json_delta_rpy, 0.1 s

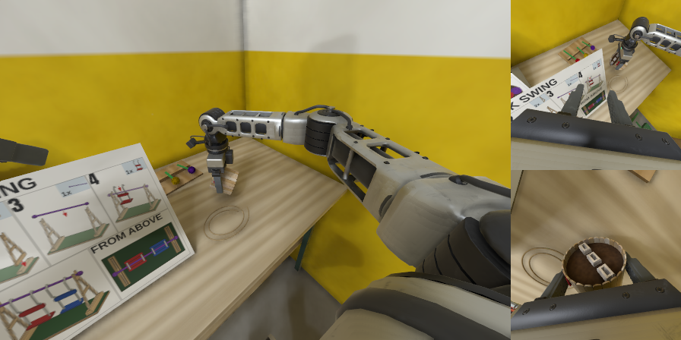R 558 -196 844, 1 0 -100, 84 -54 1, 87. L 409 99 1119, 54 -46 -71, -65 -76 0, 44. Base. Camera 114 -47 1220, 68 -44 -59, -54 -84 0

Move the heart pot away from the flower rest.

{"right": {"position": {"x": 0.5, "y": -5.6, "z": 0.9}, "rotation": {"roll": 6.4, "pitch": -4.1, "yaw": -0.5}, "grip": 0.69}}
